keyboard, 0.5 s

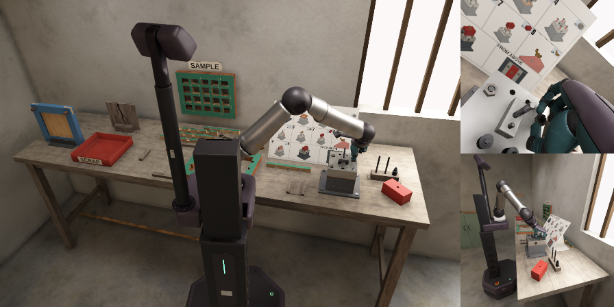R 507 919 1253, -1 100 0, 29 0 96, 7, tips 16 31 106, 18 62 107, 7 45 64, -10 42 57, -22 41 52. Base. Camera 1055, -3 57 82, 100 5 0

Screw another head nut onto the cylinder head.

> d28 f1 s5 thumb 0 1 1 index -1 1 0 middle 0 -1 7 ring 0 0 4 little 1 -2 4
